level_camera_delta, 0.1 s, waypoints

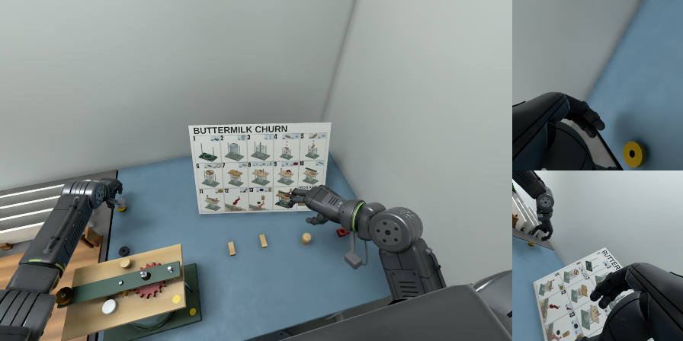R 106 502 273, -32 91 28, -68 -42 59, 42, tips 13 12 105, 20 67 106, 5 66 105, -8 34 55, -18 33 50. L -457 673 411, -24 97 -1, 7 0 -100, 43, tips 13 -12 105, 20 -67 105, 5 -67 105, -8 -34 56, -18 -33 50. Base. Camera 739, 0 79 62, 100 0 0

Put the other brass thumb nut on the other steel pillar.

R500500500500499500501t500500500i500500500r500500500l499500499 L500510500500500500501t500500500i500500500m500500500r500500499l500501500 B500500500
